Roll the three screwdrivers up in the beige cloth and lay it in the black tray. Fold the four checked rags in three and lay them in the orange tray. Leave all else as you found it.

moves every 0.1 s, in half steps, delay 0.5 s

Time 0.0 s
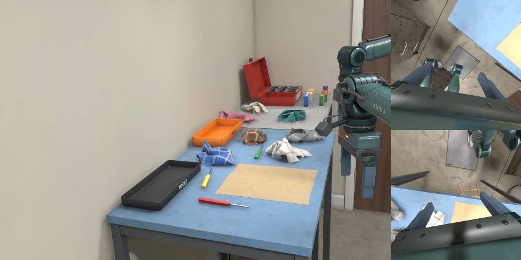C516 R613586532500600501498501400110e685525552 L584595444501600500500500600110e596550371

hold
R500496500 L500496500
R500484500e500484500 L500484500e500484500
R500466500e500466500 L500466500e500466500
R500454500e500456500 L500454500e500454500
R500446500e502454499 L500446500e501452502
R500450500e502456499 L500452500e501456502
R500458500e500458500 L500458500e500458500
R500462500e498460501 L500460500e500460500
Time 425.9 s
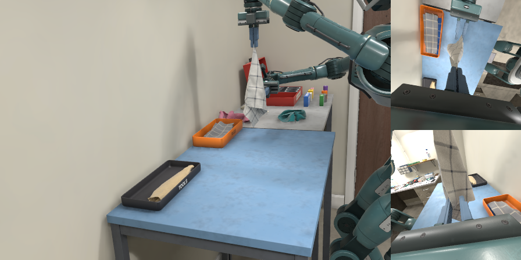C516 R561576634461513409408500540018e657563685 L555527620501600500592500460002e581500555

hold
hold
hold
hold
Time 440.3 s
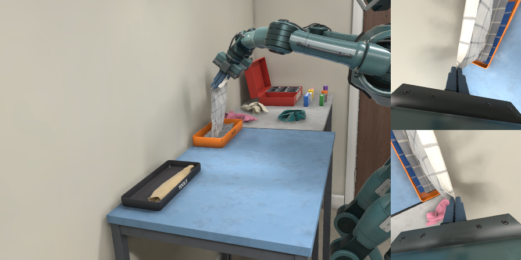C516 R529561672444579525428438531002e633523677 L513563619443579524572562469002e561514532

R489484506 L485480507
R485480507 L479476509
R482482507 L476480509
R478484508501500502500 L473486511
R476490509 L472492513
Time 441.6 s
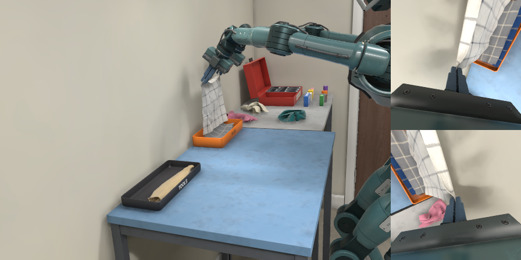C516 R521556676443578524428438531002e626522671 L503558623443579524572562469002e564517540

R500506500 L500520500e499500498
R503506500 L502516499
R509506498 L509510495
R513506494501500502500 L515508493
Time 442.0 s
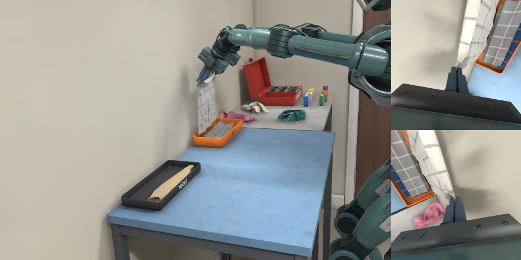C516 R516556678442578525428437531002e622523668 L499558625443578525572563469002e565519544

R516504492 L516504492
R518500493 L518502493
R516500495 L518500493
R516500495 L518500493
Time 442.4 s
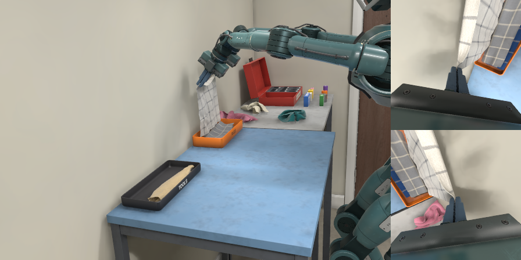C516 R516557677442578525429437531002e622523668 L499562625442578525572563470002e565519544

R515502493 L516502492
R515502493 L516502492
R515502493 L518502493
R518502493 L518502493
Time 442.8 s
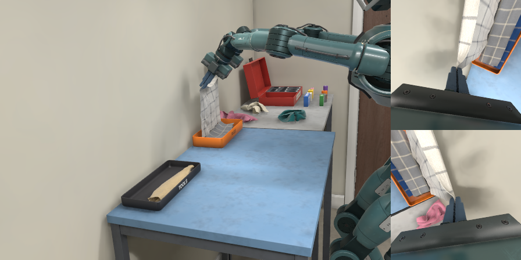C516 R519558676442577525429437531002e625523671 L503563623442578525572563470002e563518540

R518506493 L516504492
R518508493499500498500 L518506493
R518510493 L516508492
R516510492 L515510493499500498500
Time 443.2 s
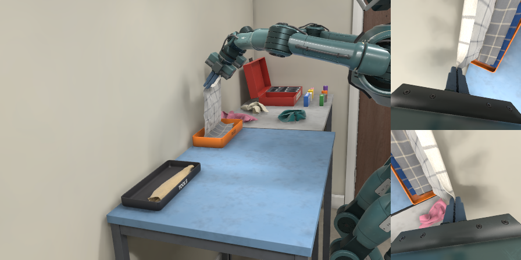C516 R523558675442577525429437531002e628523673 L507563622443578525572563470002e562517537

R513510494e511494507 L513508494
R510508497499500498500 L512508496
R506504498 L506504498
hold
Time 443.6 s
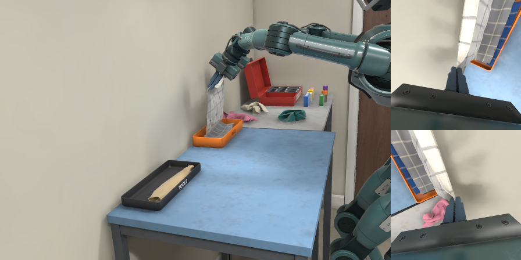C516 R526559673442578525429437531002e631523676 L510564620443578525572563469002e562516534

hold
hold
hold
hold
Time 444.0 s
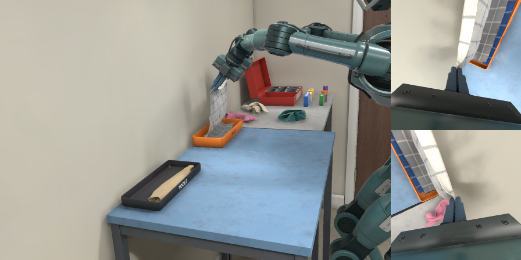C516 R529561672443578525428438531002e633522677 L513566619443578525572562469002e561516532

hold
hold
R503506497 L504504499
R507514497502500499500 L507510497499500498500
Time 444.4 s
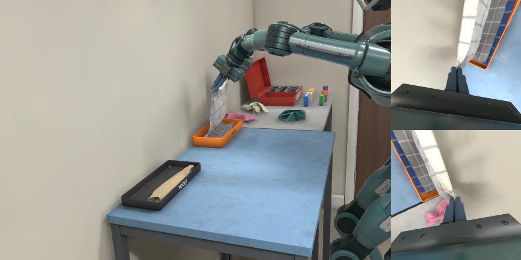C516 R530561672443579524428438531002e633522677 L514566619443579525572562469002e561516532

R510520497500500497500 L509516495
R509520495 L511518494
R509520495499500498500 L512518496499500498500
R512522496 L512518496e500498497
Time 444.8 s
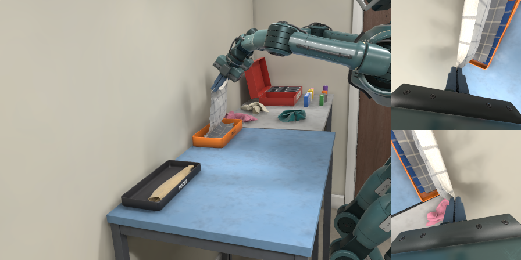C516 R530561672443579524428438531002e633522677 L514566619443579525572562469002e561516532

R510524497499500498500 L510518497500500497500
R509524498 L507518497
R507524497500500497500 L507520497499500498500
R507526497 L507522497499500498500
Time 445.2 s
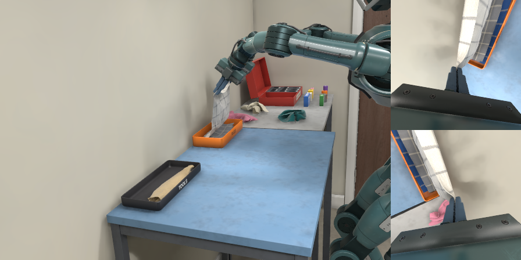C516 R532566671444579524427439531002e634524678 L516570618444579524573561469002e561517531

R506526498499500498500 L507522497499500498500
R506524498499500498500 L506522498499500498500
R503520497497500497500 L504518499500500497500
R503514497 L503514497500500497500
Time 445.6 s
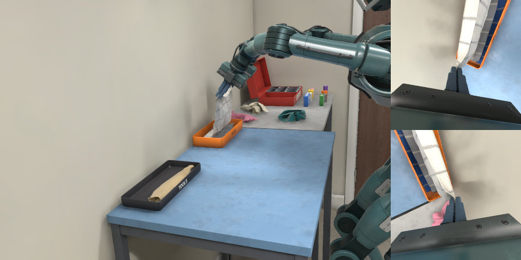C516 R534571670445580524426440532002e635525679 L518574617445580524574559468002e560517530

R502508499 L502508499499500498500
hold
hold
hold
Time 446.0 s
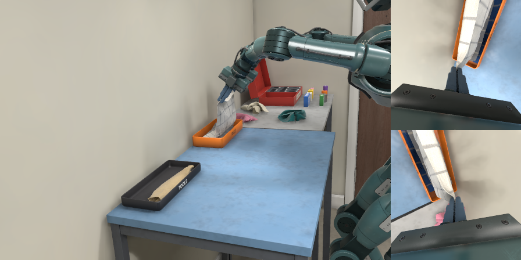C516 R535576669447581523425442532002e635528680 L519578616447581523575558468002e560519530

hold
hold
R497506503 L494506502
R491514505 L487514506
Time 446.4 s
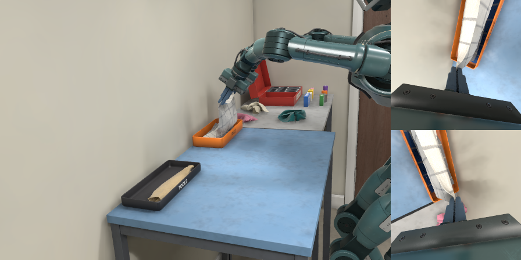C516 R535577669447582523425443532002e635528680 L520580616448582523575557468002e560520530

R487520506 L482518507
R485518507 L482516507501500502500
R485516507501500502500 L482512507
R484514508 L481514508
R482516510 L481514508501500502500
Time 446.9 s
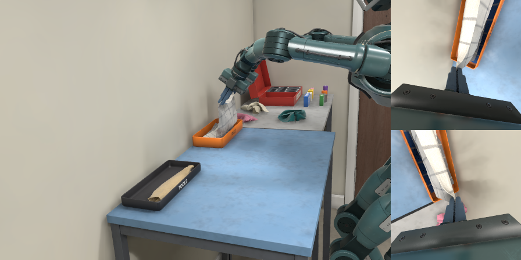C516 R535578669447582523425442533002e635529680 L519580616448582523575557468002e560520531

R481516508501500502500 L481512508
R482516507 L481512508
R482516507 L482514510500500503500
R482516507501500502500 L481516508
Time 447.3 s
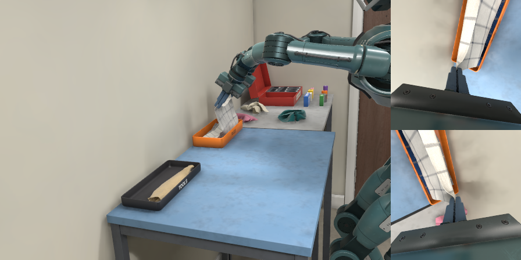C516 R532582671447582523425442532002e633531678 L516583618447582523575558468002e560523533

R484518508 L479516509
R484518508501500504500 L479518509503500503500e504512515
R481518508 L479518509e505508516
R482518507 L481518508e505512516
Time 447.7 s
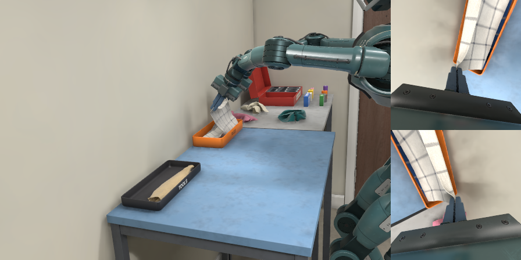C516 R528585673447581524425442532002e630533676 L511586620447581524575558468002e560527535

R484516505501500502500 L482516507501500502500e504516512
R487514506503500503500 L485514507501500504500
R489510506 L489508506
R494506502500500503500 L494504502
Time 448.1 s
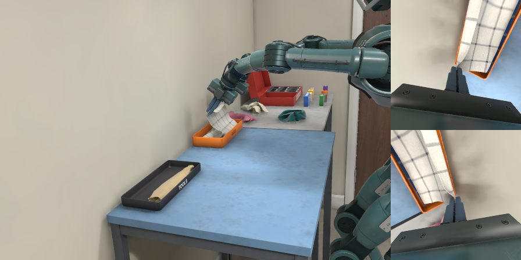C516 R524589674446580524426441532002e627535674 L507590622445580524574559468002e561530539

hold
L500500500
hold
hold
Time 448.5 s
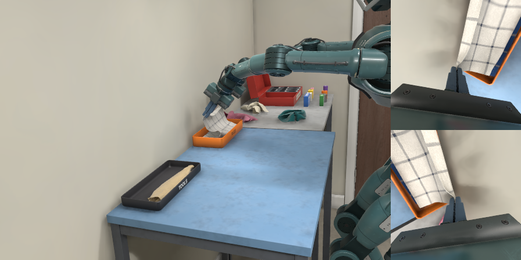C516 R521592676445579525427439531002e625538672 L503594623444579524573561469002e562533542

hold
hold
hold
R497500503501500502500 L491498505501500502500
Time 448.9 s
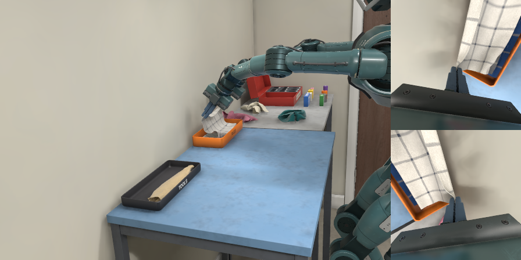C516 R520593676444579525428439531002e625538672 L503594624444579524572561469002e562533543

R493500503 L484498508
R489500506501500502500 L479498512503500503500
R488500507501500504500 L477496513
R488500507 L479496512501500504500
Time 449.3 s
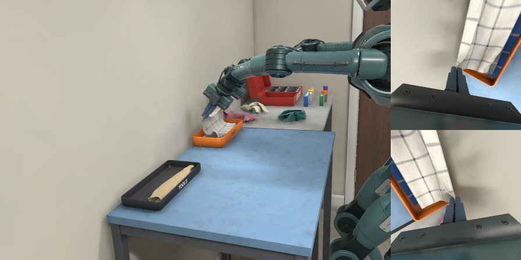C516 R520593676444579525428439531002e625538672 L503594624444579524572561469002e562533543

R491502505 L482498510
R494502502501500502500 L488500504
R496506501 L496504501
R498510501 L500514500
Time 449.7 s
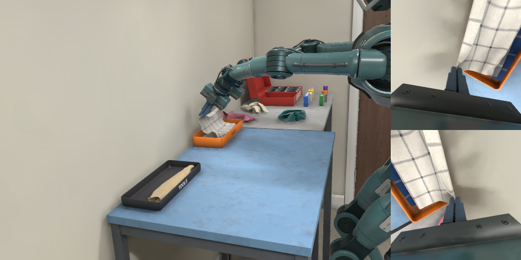C516 R519593677443578525428438531002e624539671 L499594625442578525572563469002e563535545

R498514501 L503522500
R498518501499500498500 L504524499
R500518500 L506524498500500497500
R503514500499500498500 L507522497
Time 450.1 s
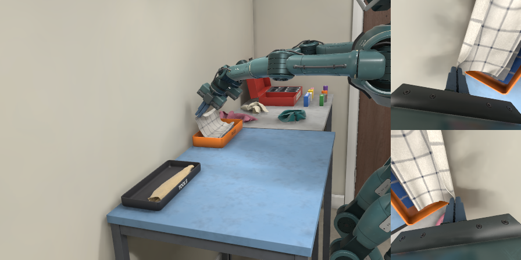C516 R517593678442577526429436531002e623539670 L496593627441577525571564469002e565537549

R506514498500500497500 L510518497497500497500
R512512496499500496500 L515514493497500497500
R516510492499500496500 L516512492499500496500
R518508493497500497500 L516510492499500496500
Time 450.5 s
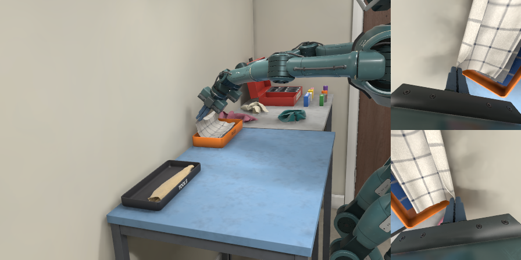C516 R517597678442578525429437531002e622541669 L497598627442577525571564469002e565539549

R518508493497500497500 L518508493499500496500
R518510493498500494500 L519506492497500497500
R519510492 L518508490497500497500
R519508492499500496500 L519508492498500494500
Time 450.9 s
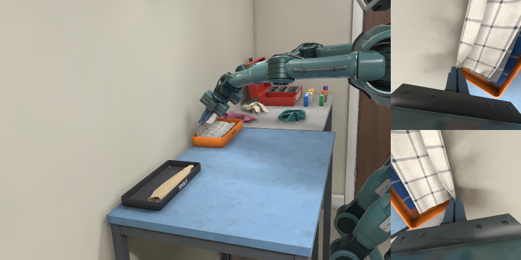C516 R518600678444579525427439531002e622542669 L499602626444579525572561469002e565541548

R519508492497500497500 L519508492e495488491
R518510493497500497500 L518508493499500496500
R516514495 L515508493
R513516494500500497500 L515510493499500498500
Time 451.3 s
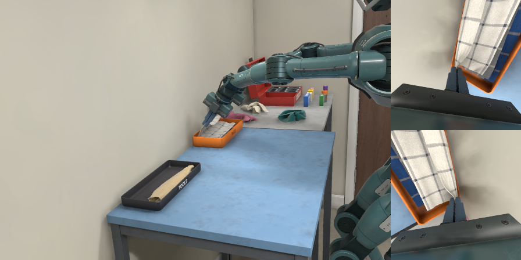C516 R522602676447581524425442532002e624542671 L503603624446581524574559468002e563540545

R512516493 L515510493
R515514493499500498500 L515512493499500498500
R516514495 L516512492
R515510496 L518510493500500500500
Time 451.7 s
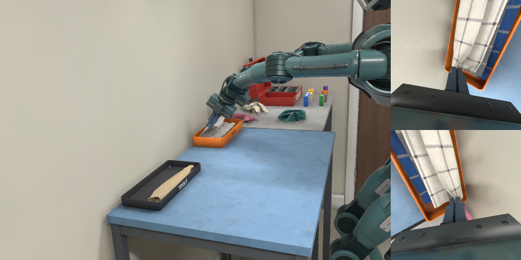C516 R526604674449583522424444533002e626542673 L507605622449583523576556467002e562538543

R513508494501500502500 L515508493503500503500
hold
R503502497 L503502500
hold
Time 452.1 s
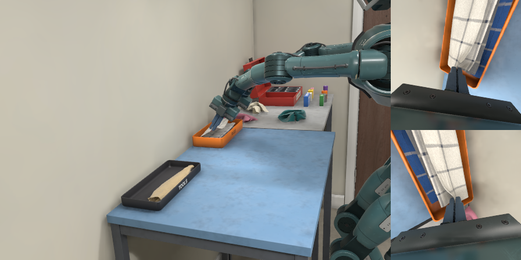C516 R529607673450584522423445533002e628543674 L510607621449583522577555467002e561538541

hold
hold
hold
R500500500501500502510 L500500500500500500510
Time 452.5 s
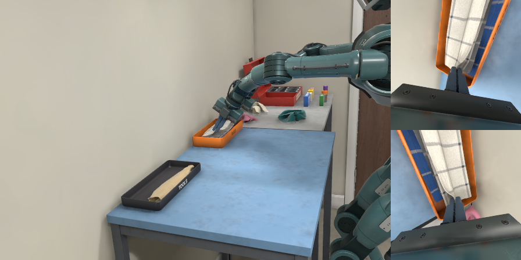C516 R531608672449583522424444533002e630543676 L513609620449583523576556468002e560538539

R500500500501500502506 L500500500500500500506
R500500500500500500503 L500500500500500500503
hold
hold
hold
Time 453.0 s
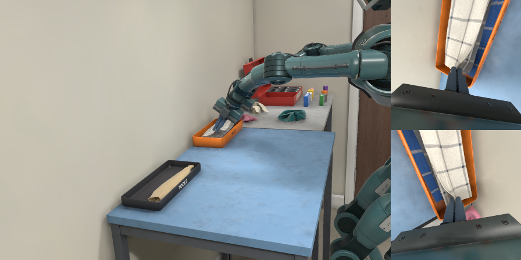C516 R531608672449583523424444533003e630543676 L513609620449583523576556467003e561538539

hold
R502498499 L502498499
R504494499 L503494497
R509486498 L507486497
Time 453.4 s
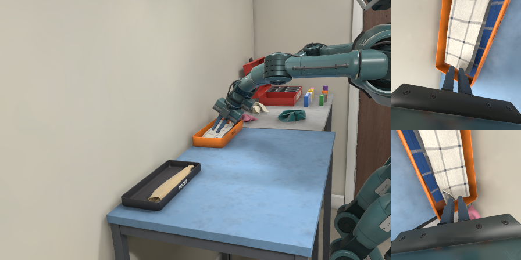C516 R531608672449583523424444533010e630543676 L513609620449583523576556467010e561538539

R512480496 L512478496
R513474494 L515474493
R516472495500500500516 L516472492498500501516
R522466492 L522466490
R526456487500500500526 L527456489500500500525
R533446486e525466518 L531448485e497458477
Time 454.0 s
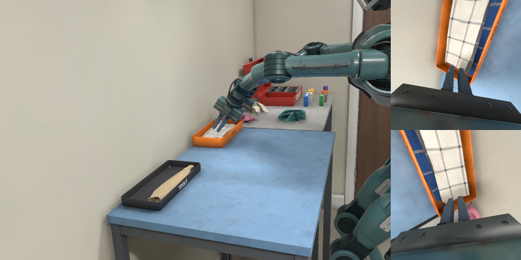C516 R533606671449583523424444533010e631542677 L514607619449583523576556467010e560537538

R537440483500500500523 L539440484500500500522e500450477
R540438483 L540438483
R539438484499500498520 L539440484499500498521
R531448488 L531448485
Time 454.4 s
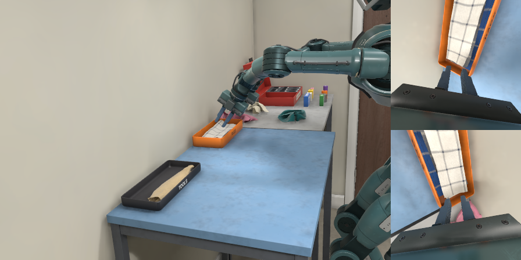C516 R536601670449583523424444533024e634539679 L518601618448583523576556467024e559532535

R524460488500500500500 L525460490
R513478494 L515476493500500500500
R506490498
L500500500
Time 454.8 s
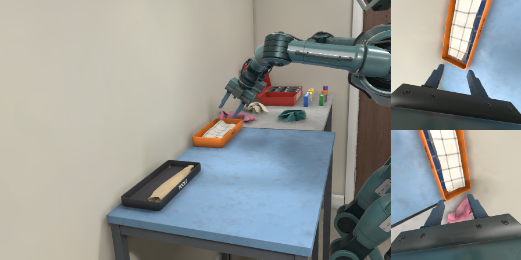C516 R545587666449583523424444533060e640532683 L526587614448582523576557467060e559523529

hold
hold
hold
hold
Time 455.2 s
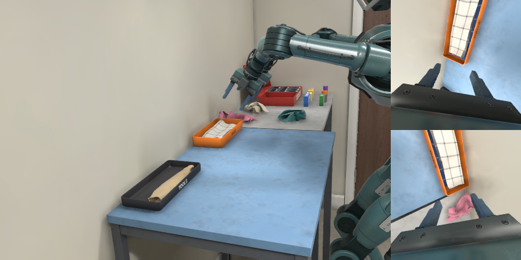C516 R549579664449583523424444533069e644528685 L531580612449583523576556467070e559517526

hold
hold
hold
hold
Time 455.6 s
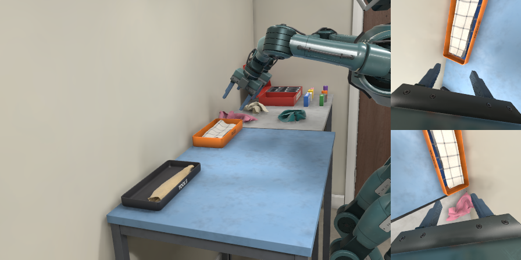C516 R549579664449583523424444533069e644528685 L531580612449583523576556467070e559517526

hold
hold
hold
hold
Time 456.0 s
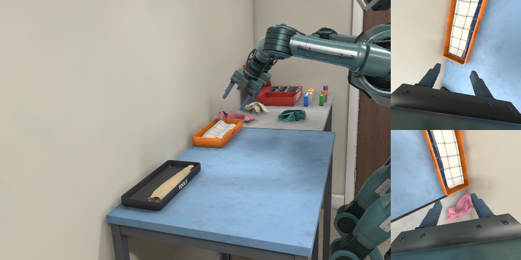C516 R549579664449583523424444533069e644528685 L531580612449583523576556467070e559517526

done
